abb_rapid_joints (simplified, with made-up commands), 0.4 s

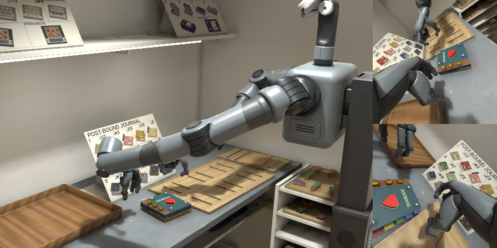R joints 75 29 -106 89 26 -45 96, 581 70 111, 4 2 -100, 94 34 4, 35, tips 17 11 112, 27 82 114, 6 44 75, -13 40 67. L joints 44 51 -53 40 -62 70 80, 606 317 115, -1 0 -100, -18 98 0, 55, tips 16 -11 124, 27 -82 125, 6 -82 125, -13 -40 67. Torso joints 777. Base. Camera -353 1505 806, 50 -82 -27, -85 -53 3
T_ROB_R: MoveAbsJ [75.3,28.7,-106.3,89.2,26.4,-45.2,96.1], v10, fine, tool0;
T_ROB_R: g_MoveTo 34.8;
T_ROB_R: Set_thumb [17.1,11.4,112.3];
T_ROB_R: Set_index [27.0,81.7,114.0];
T_ROB_R: Set_middle [5.6,43.6,75.2];
T_ROB_R: Set_ring [-13.1,40.0,66.8];
T_ROB_L: MoveAbsJ [44.5,50.6,-53.2,40.3,-62.4,70.4,79.9], v10, fine, tool0;
T_ROB_L: g_MoveTo 54.6;
T_ROB_L: Set_thumb [16.4,-11.0,123.7];
T_ROB_L: Set_index [26.7,-81.8,124.8];
T_ROB_L: Set_middle [5.6,-82.3,124.5];
T_ROB_L: Set_ring [-13.1,-40.3,66.9];
Set_torso [777.5];
Set_base [0.0,0.0,0.0];

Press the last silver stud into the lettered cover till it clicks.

T_ROB_R: MoveAbsJ [76.6,32.5,-106.4,93.7,26.9,-45.7,95.7], v60, fine, tool0;
T_ROB_R: g_MoveTo 35.1;
T_ROB_R: Set_thumb [17.2,10.6,112.5];
T_ROB_R: Set_index [27.0,82.0,114.2];
T_ROB_R: Set_middle [5.6,43.7,75.3];
T_ROB_R: Set_ring [-13.2,40.0,66.9];
T_ROB_L: MoveAbsJ [44.7,51.5,-53.0,41.2,-62.4,71.0,80.5], v30, fine, tool0;
T_ROB_L: g_MoveTo 55.1;
T_ROB_L: Set_thumb [16.5,-10.5,123.7];
T_ROB_L: Set_index [26.6,-82.1,124.8];
T_ROB_L: Set_middle [5.6,-82.5,124.4];
T_ROB_L: Set_ring [-13.3,-40.0,66.3];
